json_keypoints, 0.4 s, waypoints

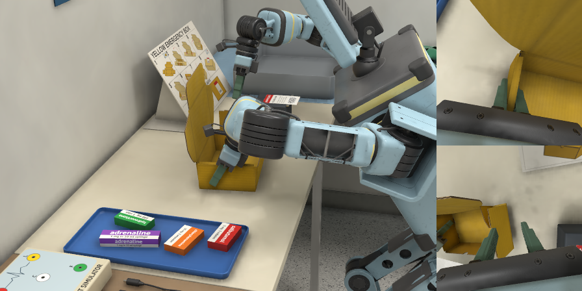R 514 -229 999, 20 28 -94, 5 -96 -28, 46. L 527 109 880, 48 -1 -87, 0 -100 1, 9. Base. Camera 224 1590 1690, 17 -89 -42, -98 -17 -4
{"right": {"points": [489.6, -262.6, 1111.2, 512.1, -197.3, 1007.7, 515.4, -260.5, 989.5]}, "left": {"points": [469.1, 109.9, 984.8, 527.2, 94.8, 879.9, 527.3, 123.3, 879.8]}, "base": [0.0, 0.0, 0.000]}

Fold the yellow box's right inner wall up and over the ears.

{"right": {"points": [492.8, -299.3, 1029.8, 511.7, -205.2, 947.9, 519.2, -272.3, 909.4]}, "left": {"points": [471.2, 113.5, 972.4, 526.6, 102.9, 866.0, 526.6, 122.9, 865.8]}, "base": [-0.1, 0.2, 0.000]}
